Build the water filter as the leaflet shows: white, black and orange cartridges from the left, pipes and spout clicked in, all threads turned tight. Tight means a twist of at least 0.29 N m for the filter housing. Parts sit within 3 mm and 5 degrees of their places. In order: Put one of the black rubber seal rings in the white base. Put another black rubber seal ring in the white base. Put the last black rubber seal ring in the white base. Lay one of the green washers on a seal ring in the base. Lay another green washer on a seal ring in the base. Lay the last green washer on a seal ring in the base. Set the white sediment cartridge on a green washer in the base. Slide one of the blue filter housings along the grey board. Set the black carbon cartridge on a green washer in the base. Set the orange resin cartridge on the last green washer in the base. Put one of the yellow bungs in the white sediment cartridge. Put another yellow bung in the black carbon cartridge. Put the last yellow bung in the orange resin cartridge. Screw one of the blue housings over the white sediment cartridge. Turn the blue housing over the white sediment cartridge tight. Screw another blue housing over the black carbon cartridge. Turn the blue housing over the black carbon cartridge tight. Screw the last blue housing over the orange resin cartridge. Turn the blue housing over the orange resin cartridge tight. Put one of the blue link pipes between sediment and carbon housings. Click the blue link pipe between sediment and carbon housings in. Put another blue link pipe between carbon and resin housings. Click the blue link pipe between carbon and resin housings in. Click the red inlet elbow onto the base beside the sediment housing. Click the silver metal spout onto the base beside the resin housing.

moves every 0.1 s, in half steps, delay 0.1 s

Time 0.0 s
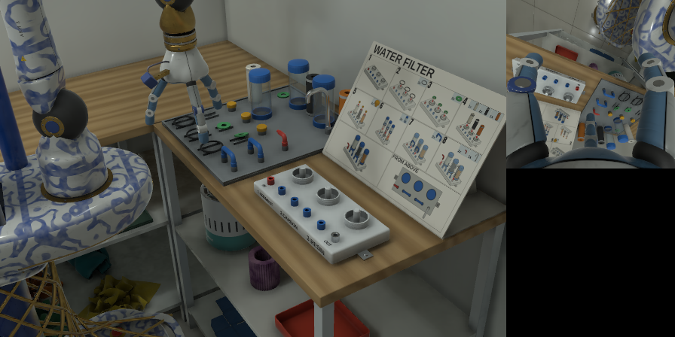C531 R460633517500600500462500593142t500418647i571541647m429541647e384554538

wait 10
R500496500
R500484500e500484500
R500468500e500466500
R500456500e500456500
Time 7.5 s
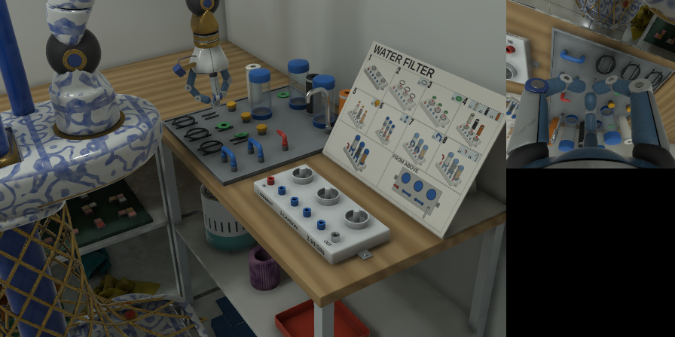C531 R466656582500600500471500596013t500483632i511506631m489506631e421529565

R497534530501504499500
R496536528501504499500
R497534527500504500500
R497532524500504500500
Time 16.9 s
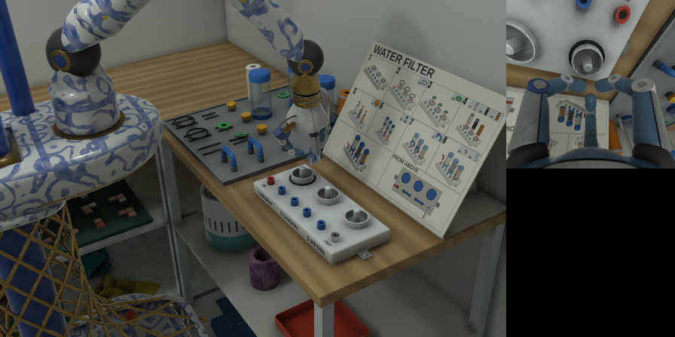C531 R521677549502599512472489595016t500484633i514508632m486508633e462557539

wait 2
R483498518500498500500
R462498539499496501500
R444496558497496500500
R433498569497496500500
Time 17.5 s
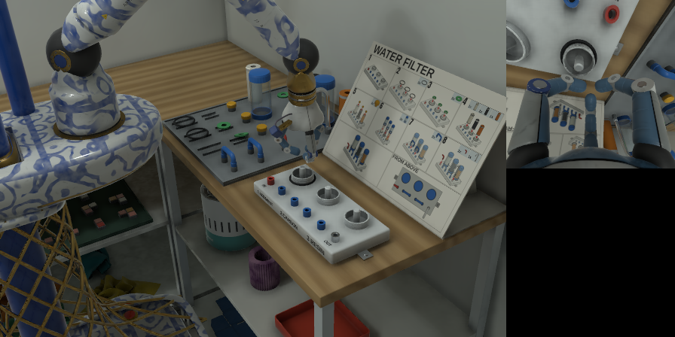C531 R517676553502599511471490595016t500484633i514508632m486508633e461555541

R428498573496494501500
R427496574496494501500
R425496575496494501500
R427498574496494501500
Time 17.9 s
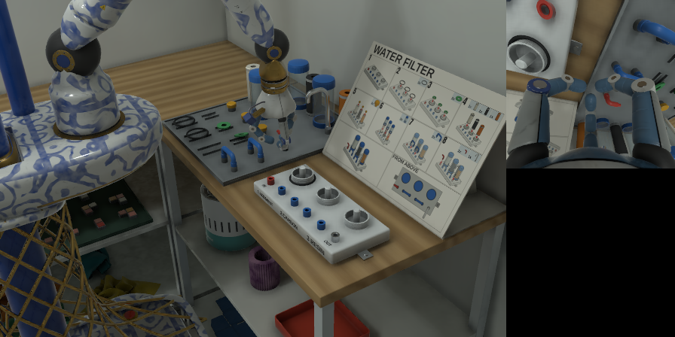C531 R502676568502600509468493594016t500484633i514508632m486508633e455548551

R428498575497494503500
R428498575497496503500
R427496574496496501500
R425498575496494501500
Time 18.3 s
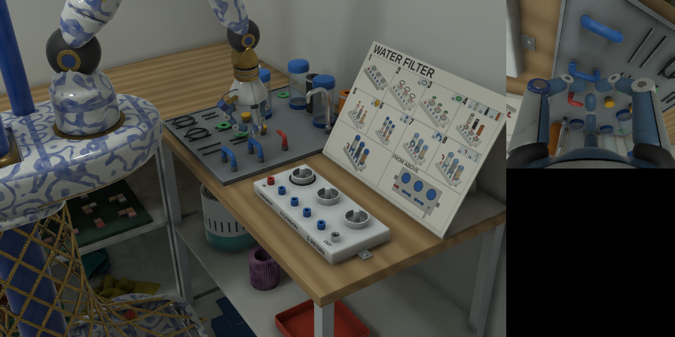C531 R487676584502600506464495593016t500484633i514508632m486508633e449543563

R427498574497494503500
R427498574497494503500
R427498574496494501500
R428500573496494501500
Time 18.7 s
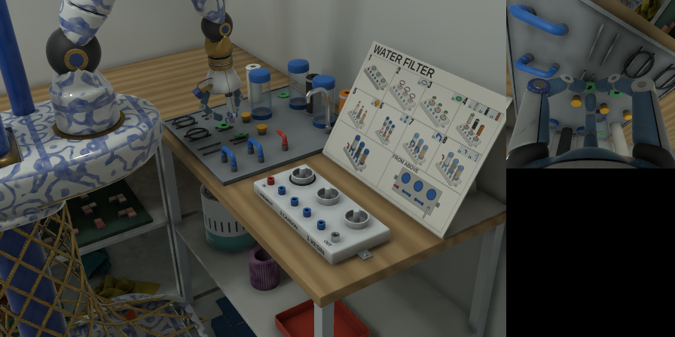C531 R471675600501600503460498592016t500484633i514508632m486508633e442540576

R436504563497494503500
R448506552497496503500
R465510536
R479514522
